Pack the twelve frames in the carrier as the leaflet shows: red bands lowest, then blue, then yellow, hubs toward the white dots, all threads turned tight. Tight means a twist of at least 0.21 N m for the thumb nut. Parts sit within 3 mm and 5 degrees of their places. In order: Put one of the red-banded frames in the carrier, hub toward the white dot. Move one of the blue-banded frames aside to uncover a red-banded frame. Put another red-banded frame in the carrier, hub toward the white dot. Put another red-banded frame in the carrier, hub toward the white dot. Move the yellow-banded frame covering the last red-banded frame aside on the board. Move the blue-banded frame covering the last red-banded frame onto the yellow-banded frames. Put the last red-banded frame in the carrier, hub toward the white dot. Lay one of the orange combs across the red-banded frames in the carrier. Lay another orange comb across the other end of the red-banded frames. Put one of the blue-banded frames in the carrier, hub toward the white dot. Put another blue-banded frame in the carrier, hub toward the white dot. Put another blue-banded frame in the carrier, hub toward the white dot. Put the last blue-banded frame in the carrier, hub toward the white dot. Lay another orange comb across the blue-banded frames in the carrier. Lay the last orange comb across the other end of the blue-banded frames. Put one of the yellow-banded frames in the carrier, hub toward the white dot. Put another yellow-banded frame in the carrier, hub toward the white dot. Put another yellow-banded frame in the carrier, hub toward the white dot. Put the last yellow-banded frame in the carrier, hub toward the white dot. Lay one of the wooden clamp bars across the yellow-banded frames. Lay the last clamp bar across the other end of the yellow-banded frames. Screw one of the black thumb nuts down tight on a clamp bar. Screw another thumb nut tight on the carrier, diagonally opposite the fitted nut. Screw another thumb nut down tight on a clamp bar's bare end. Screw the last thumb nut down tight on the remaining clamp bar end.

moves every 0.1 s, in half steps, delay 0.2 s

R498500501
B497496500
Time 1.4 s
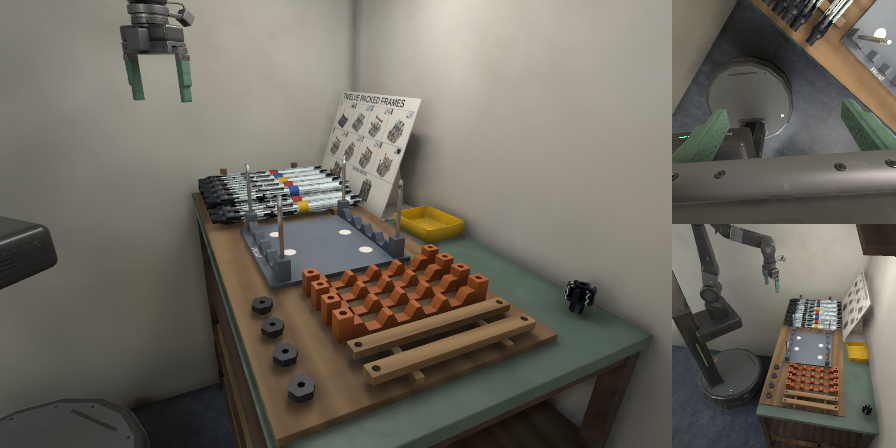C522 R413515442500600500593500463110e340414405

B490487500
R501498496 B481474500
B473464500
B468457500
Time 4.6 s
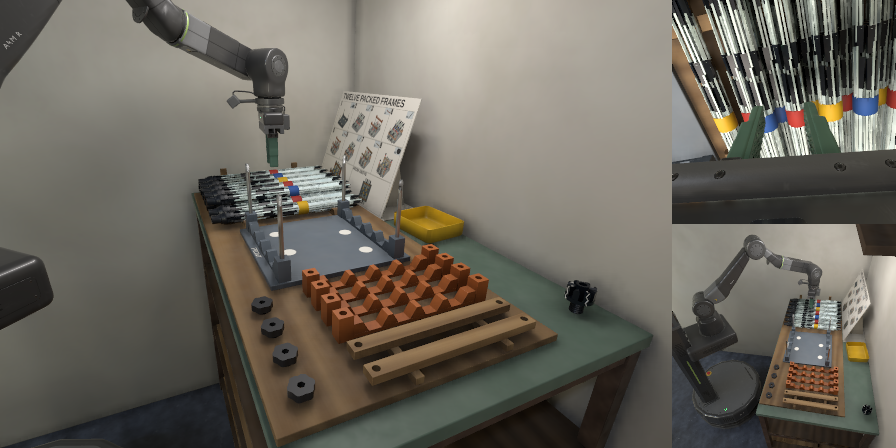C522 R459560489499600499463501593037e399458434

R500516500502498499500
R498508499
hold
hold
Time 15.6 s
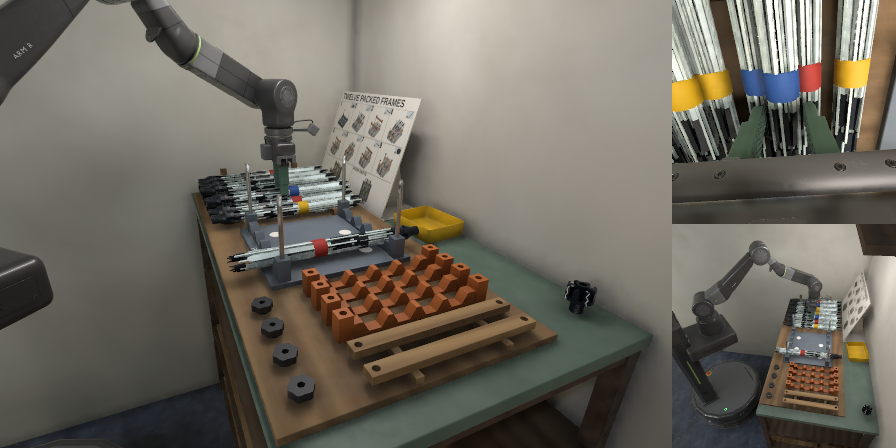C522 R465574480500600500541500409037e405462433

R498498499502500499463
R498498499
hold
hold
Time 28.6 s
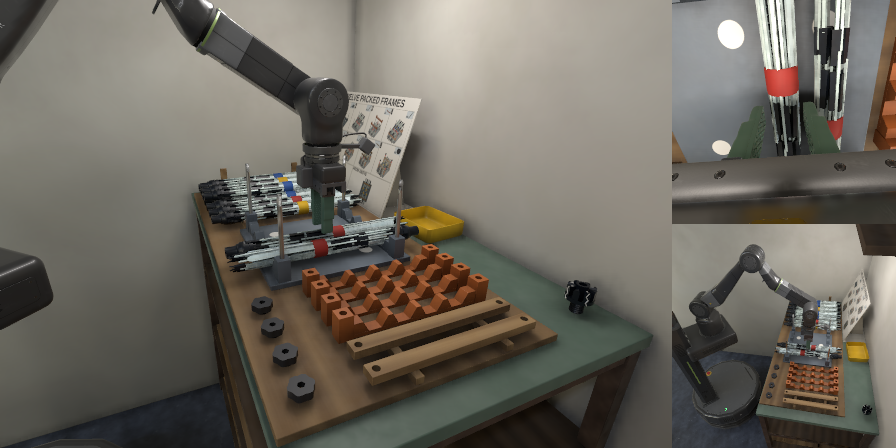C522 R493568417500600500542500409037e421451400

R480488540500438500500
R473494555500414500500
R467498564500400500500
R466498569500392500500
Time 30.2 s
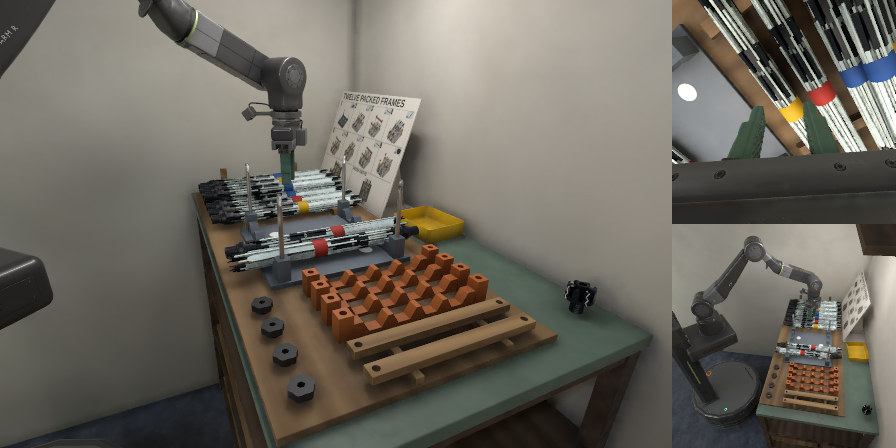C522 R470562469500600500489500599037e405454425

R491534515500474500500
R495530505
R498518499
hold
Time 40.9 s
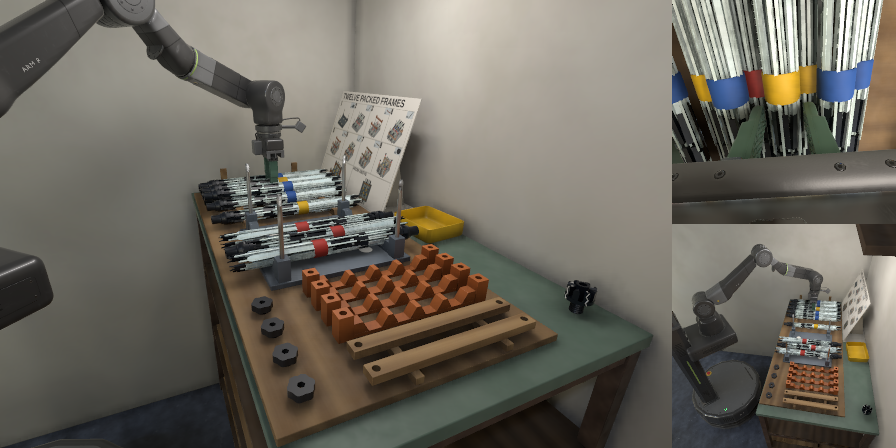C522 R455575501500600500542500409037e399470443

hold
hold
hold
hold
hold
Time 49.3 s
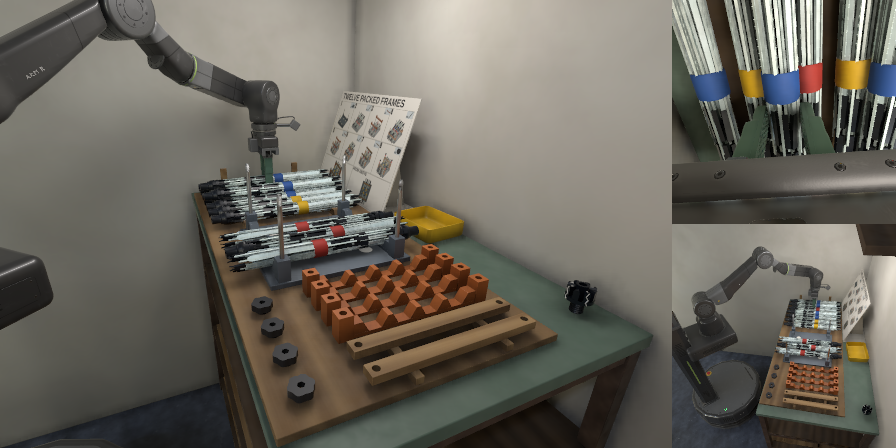C522 R450573512500600500541500409031e395474448

R502444491
R511460472
R522482449
R534496419
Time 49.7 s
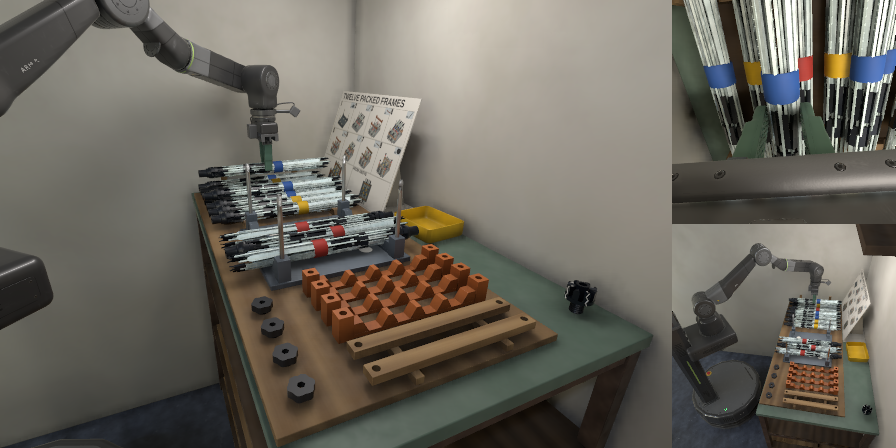C522 R451563509500600500541500409031e395468445

R545496395
R552496381
R550496383
R543498398
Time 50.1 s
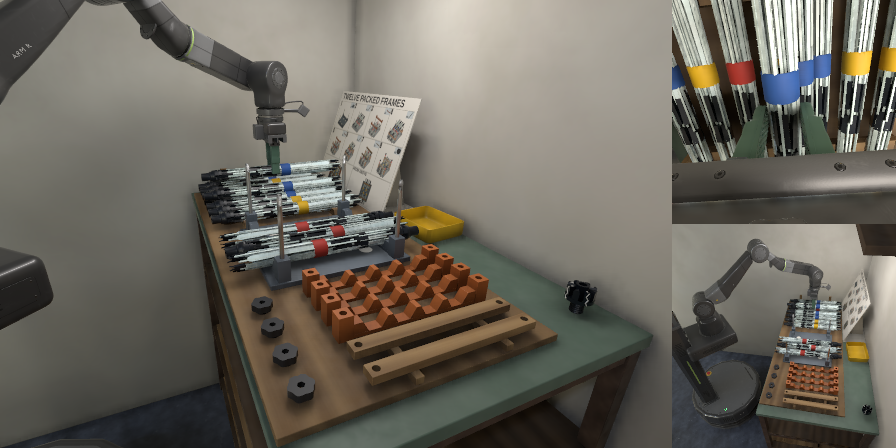C522 R461563488500600501541501409031e400459434

R534500417
R521506447
R509514473
R503518489
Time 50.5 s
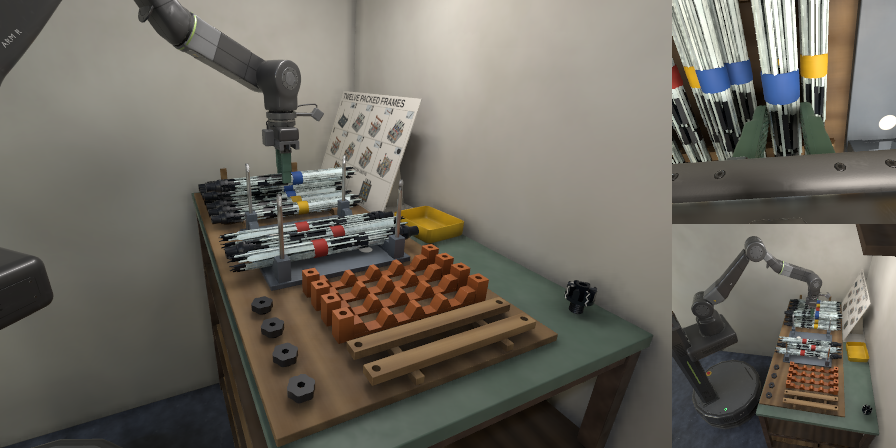C522 R469564470500600501541501409031e405454425

R499516496
hold
hold
hold
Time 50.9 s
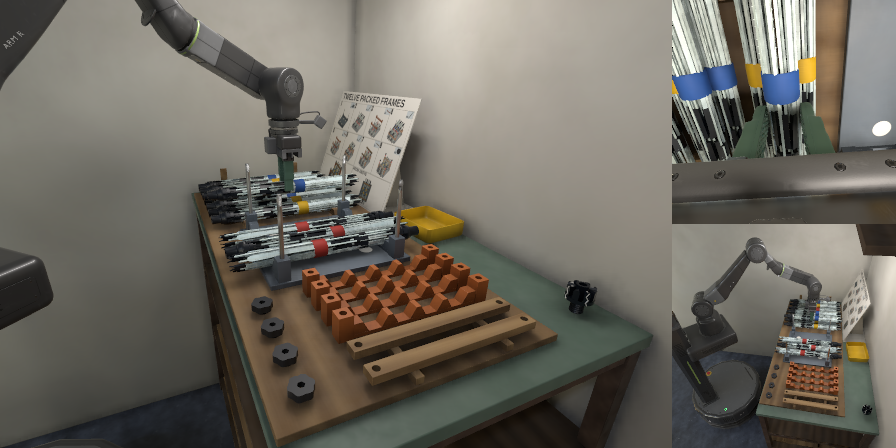C522 R469567469500600500541500409031e406455426

R498498499
R498500499
R498508501
R498520501
R498526501
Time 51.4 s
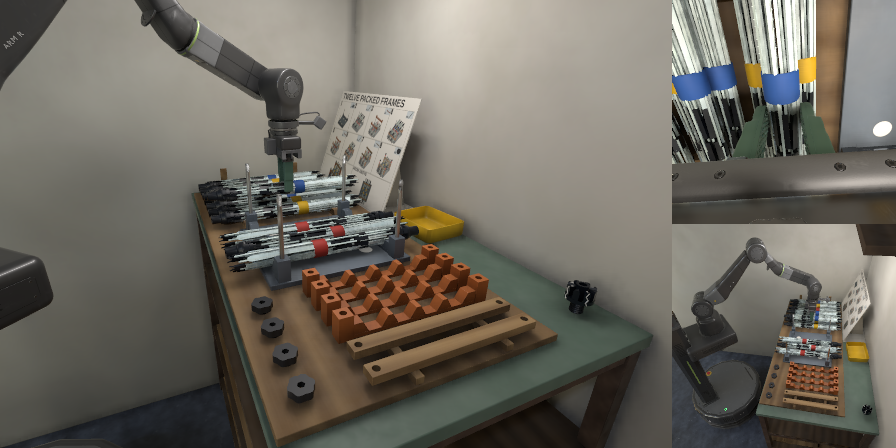C522 R469568469500600500541500409031e407456426

R498526499
R498518499
R498508499
hold
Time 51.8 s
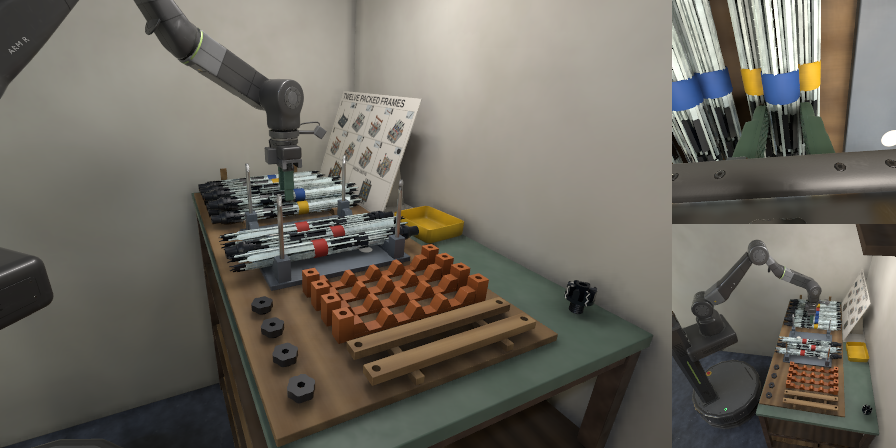C522 R469574469500600500541500409031e408459428

R498498499
hold
hold
R498498501500500500510
R498498501500500500506
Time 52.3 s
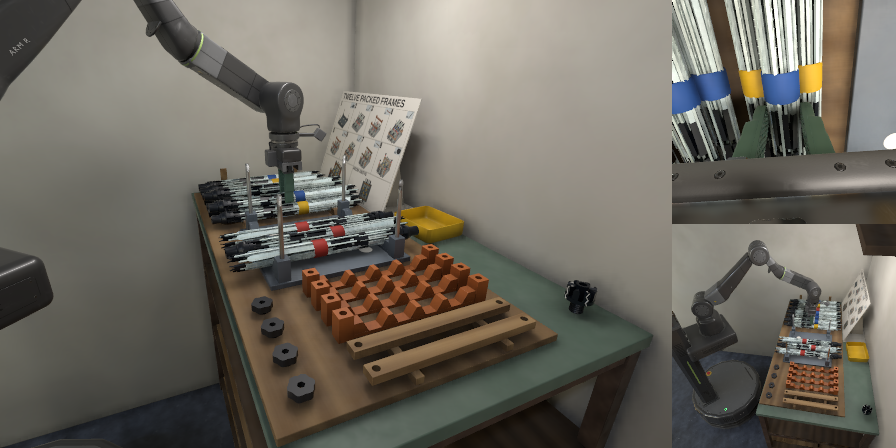C522 R469574469500600500541500409031e408459428

hold
hold
hold
hold
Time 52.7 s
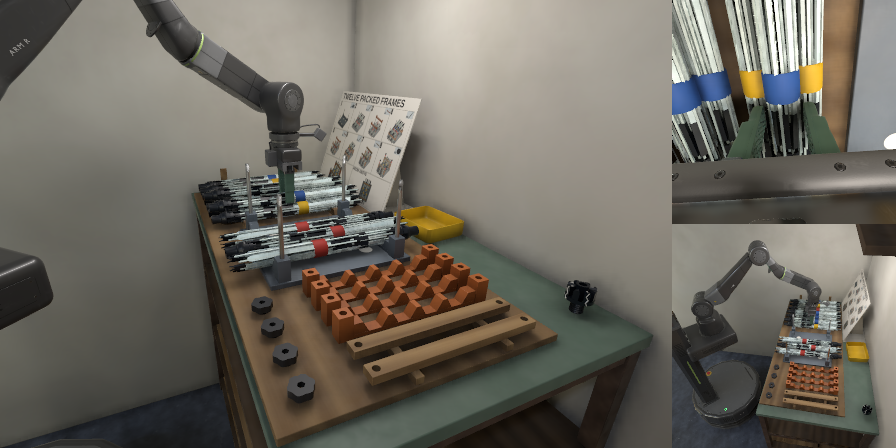C522 R469574469500600500541500409037e408459428

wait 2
R498482499
R498466499
R498454499
R497454503
R491468519
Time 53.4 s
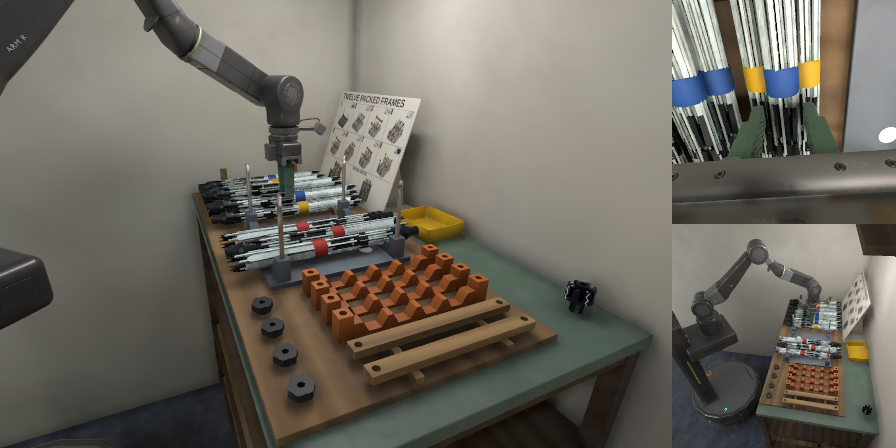C522 R469569469500600500541500409037e407456426

R479488539
R466498569
R455498595
R447498607
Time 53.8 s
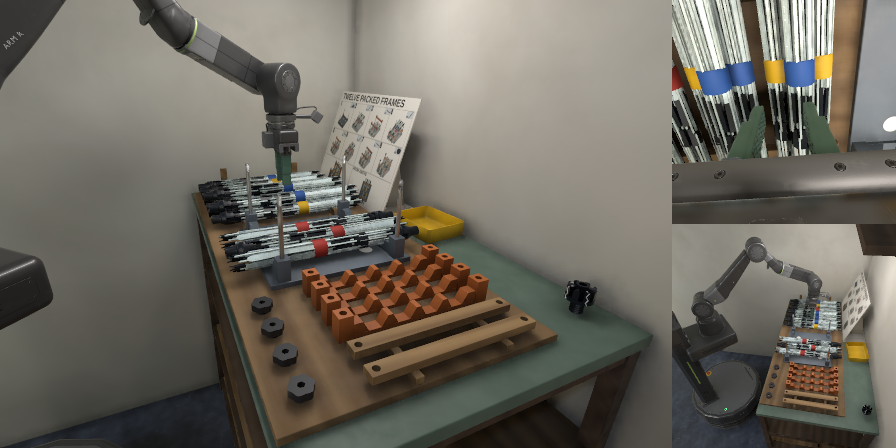C522 R465565478500600500541500409037e403457429

R448500609
R456502592
R466508569
R480514540
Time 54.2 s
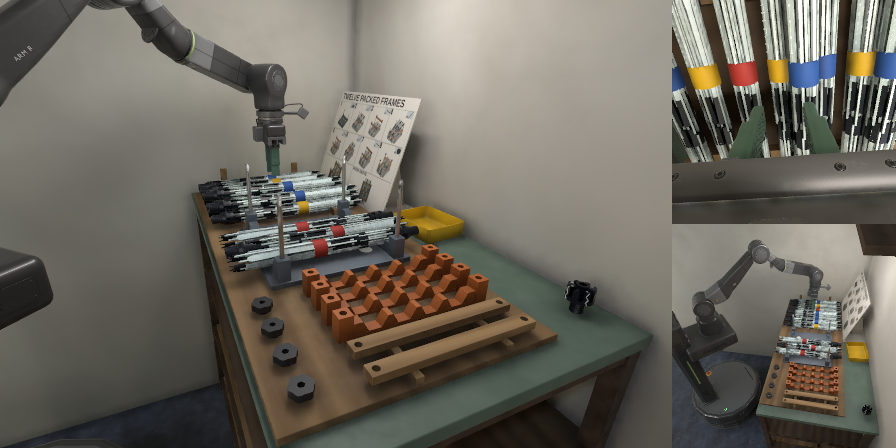C522 R455565501500600500541500409037e397465441

R490520517
R497518505
R498512501
hold
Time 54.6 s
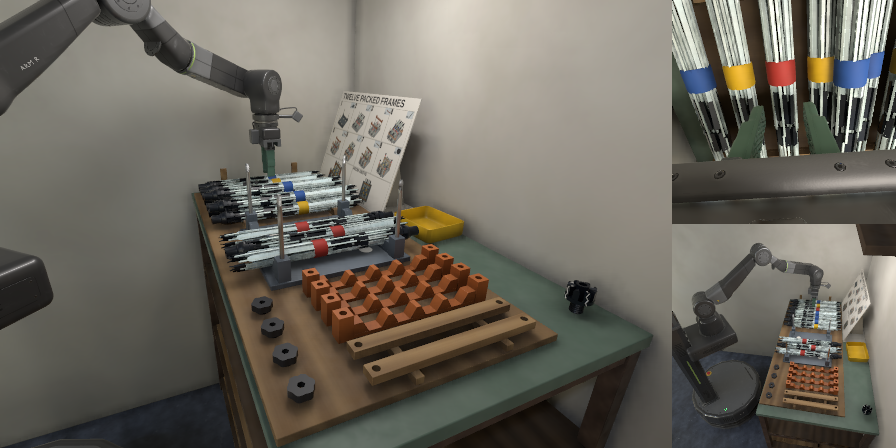C522 R452569506500600500541500409037e396469445

R498500499
hold
hold
R499508498
R499520498
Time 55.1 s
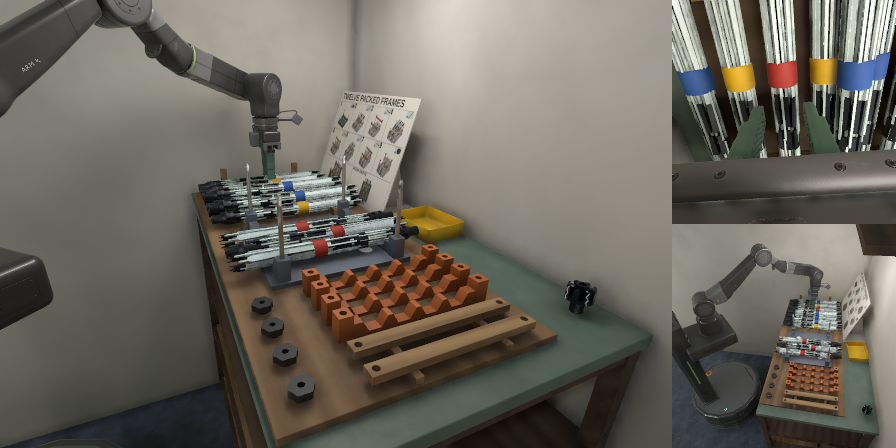C522 R452570507500600500541500409037e396470445

R499532498
R499534498
R499532498
R499524498
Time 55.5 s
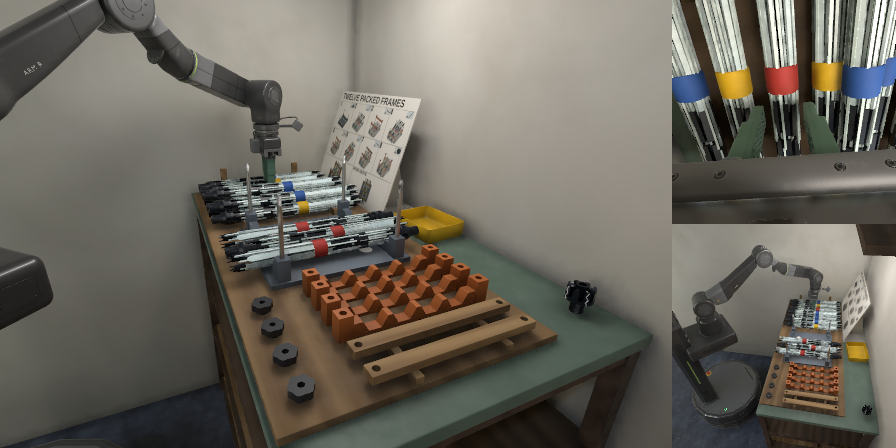C522 R452576506500600500541500409037e397473446

R498514499
R498506499
hold
R499500498500500500463
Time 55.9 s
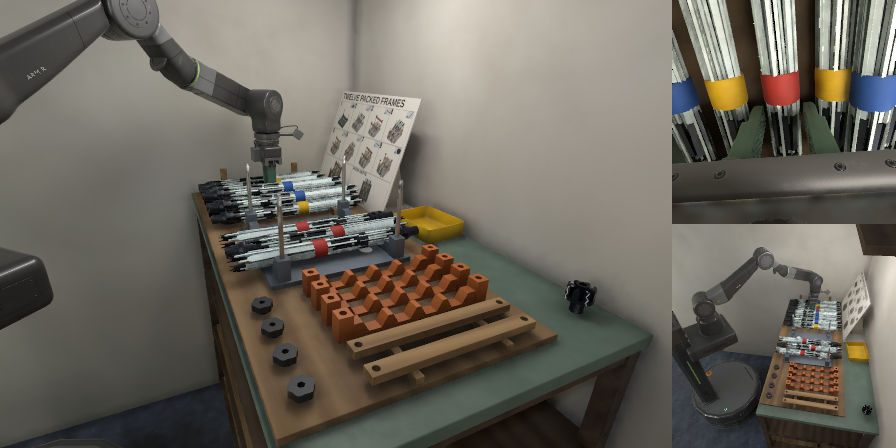C522 R452580506500600500541500409037e398475447

hold
hold
hold
hold
